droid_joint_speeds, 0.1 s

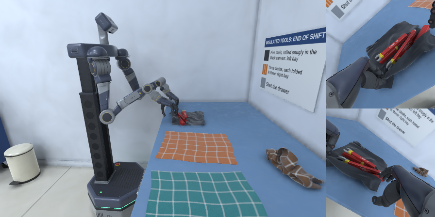R joints 39 11 -55 111 1 -73 19, 487 -114 893, 14 10 -99, 99 5 14, 60, tips 15 9 124, 21 85 126, 4 85 125, -12 85 122, -27 84 111. L joints 31 26 -58 99 9 -82 32, 496 98 863, -7 -5 -100, -100 3 7, 0, tips 14 -38 126, 21 -49 125, 4 -49 126, -13 -47 122, -28 -49 110. Torso joints 602. Base. Camera 587 -1226 1282, -12 95 -30, 99 12 -4

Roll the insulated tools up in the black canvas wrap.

[0.01, -0.01, 0.00, -0.01, 0.00, 0.02, -0.01, 0.37, 0.000, 0.000, 0.000, 0.000, 0.000, 0.000, 0.000, 0.000, 0.000, 0.000, 0.000, 0.000, 0.000, 0.000, 0.000, 0.17, -0.05, -0.19, 0.21, -0.11, 0.00, 0.05, 1.00, 0.000, 0.000, 0.000, 0.000, 0.000, 0.000, 0.000, 0.000, 0.000, 0.000, 0.000, 0.000, 0.000, 0.000, 0.000, 0.005, 0.000, 0.000, 0.00]
